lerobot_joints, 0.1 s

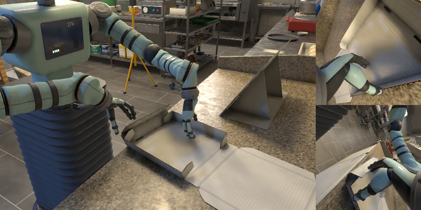R joints 56 61 -64 120 83 -45 -18, 419 -86 88, 33 9 -94, -5 100 8, 78, tips 13 -6 104, 18 85 105, 3 84 105. L joints 61 21 -41 64 76 -87 -21, 598 83 36, 21 37 -90, -20 92 33, 69, tips 13 2 104, 18 -79 105, 3 -79 105. Torso joints 259. Base. Camera 876 -640 516, -45 77 -45, 86 50 -1
{"right_j1.pos": 56.2, "right_j2.pos": 60.8, "right_j3.pos": -64.4, "right_j4.pos": 120.2, "right_j5.pos": 83.2, "right_j6.pos": -45.4, "right_j7.pos": -18.0, "right_grip.pos": 96, "right_thumb_x.pos": 13.1, "right_thumb_y.pos": -5.7, "right_thumb_z.pos": 104.5, "right_index_x.pos": 17.7, "right_index_y.pos": 84.6, "right_index_z.pos": 105.3, "right_middle_x.pos": 3.3, "right_middle_y.pos": 84.5, "right_middle_z.pos": 105.0, "left_j1.pos": 60.7, "left_j2.pos": 20.9, "left_j3.pos": -40.6, "left_j4.pos": 63.9, "left_j5.pos": 75.6, "left_j6.pos": -86.9, "left_j7.pos": -20.8, "left_grip.pos": 85, "left_thumb_x.pos": 12.8, "left_thumb_y.pos": 2.2, "left_thumb_z.pos": 104.0, "left_index_x.pos": 17.8, "left_index_y.pos": -79.3, "left_index_z.pos": 105.4, "left_middle_x.pos": 3.4, "left_middle_y.pos": -78.8, "left_middle_z.pos": 105.2, "t1.pos": 259.2, "forward.pos": 0.0, "left.pos": 0.0, "turn_left.pos": 0.0}

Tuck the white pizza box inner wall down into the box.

{"right_j1.pos": 54.7, "right_j2.pos": 61.3, "right_j3.pos": -64.9, "right_j4.pos": 120.2, "right_j5.pos": 84.8, "right_j6.pos": -42.3, "right_j7.pos": -31.3, "right_grip.pos": 96, "right_thumb_x.pos": 13.0, "right_thumb_y.pos": -5.3, "right_thumb_z.pos": 105.0, "right_index_x.pos": 17.7, "right_index_y.pos": 84.6, "right_index_z.pos": 105.3, "right_middle_x.pos": 3.4, "right_middle_y.pos": 84.3, "right_middle_z.pos": 105.1, "left_j1.pos": 59.6, "left_j2.pos": 21.0, "left_j3.pos": -40.2, "left_j4.pos": 63.6, "left_j5.pos": 75.4, "left_j6.pos": -84.8, "left_j7.pos": -22.3, "left_grip.pos": 67, "left_thumb_x.pos": 24.2, "left_thumb_y.pos": -14.8, "left_thumb_z.pos": 104.2, "left_index_x.pos": 17.9, "left_index_y.pos": -80.1, "left_index_z.pos": 105.0, "left_middle_x.pos": 3.5, "left_middle_y.pos": -79.5, "left_middle_z.pos": 105.2, "t1.pos": 258.6, "forward.pos": 0.0, "left.pos": 0.1, "turn_left.pos": 0.0}
